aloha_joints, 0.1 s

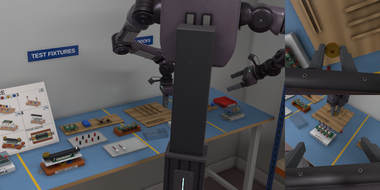R joints 1 82 -43 121 -20 21 -158, 348 -155 280, 21 83 -52, 97 -10 22, 110. L joints 41 34 -70 74 -65 -34 48, 448 182 78, 1 0 -100, 92 39 0, 29. Torso joints 930. Base. Camera -1461 -111 922, 90 20 -38, 23 -97 2
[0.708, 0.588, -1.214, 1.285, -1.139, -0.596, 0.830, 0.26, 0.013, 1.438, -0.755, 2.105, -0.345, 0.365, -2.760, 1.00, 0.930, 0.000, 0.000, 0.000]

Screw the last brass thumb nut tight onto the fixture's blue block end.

[0.654, 0.710, -1.150, 1.497, -1.227, -0.628, 1.174, 0.17, 0.011, 1.440, -0.755, 2.108, -0.343, 0.364, -2.759, 1.00, 0.930, 0.000, 0.000, 0.000]
